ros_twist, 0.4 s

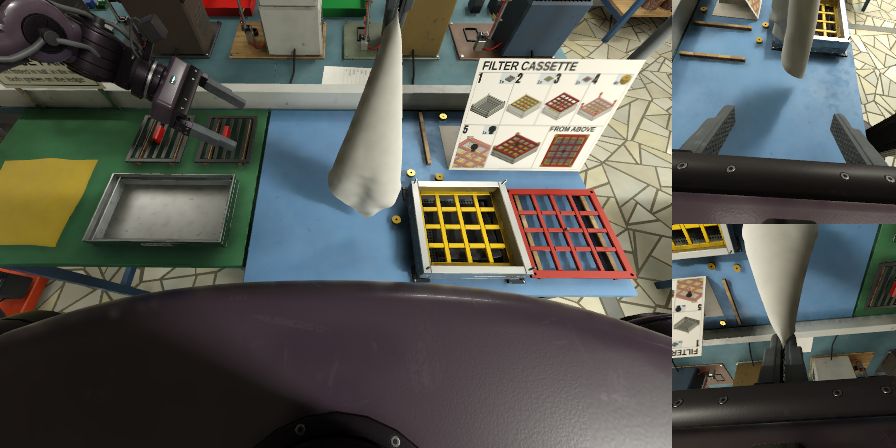R 496 -71 488, 34 0 -94, 0 100 1, 2. L 500 203 308, 0 -77 -64, -100 0 0, 100. Base. Camera 117 2 668, 42 0 -91, 1 -100 0

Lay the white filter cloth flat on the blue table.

right_twist: {linear: {x: -0.001, y: 0.001, z: -0.001}, angular: {x: -0.02, y: 0.02, z: 0.15}}
right_gripper: {position: 0.000}
left_twist: {linear: {x: 0.000, y: 0.000, z: 0.000}, angular: {x: 0.00, y: 0.00, z: 0.00}}
left_gripper: {position: 0.100}
cmd_vel: {linear: {x: 0.000, y: 0.000}, angular: {z: 0.000}}
